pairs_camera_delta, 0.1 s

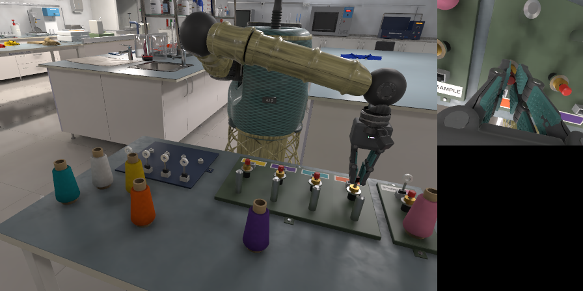R 368 76 714, -3 90 43, -94 -17 30, 11. Camera 455, 3 -90 -43

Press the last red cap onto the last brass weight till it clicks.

position x=+1 y=+7 z=+4 grip=-11
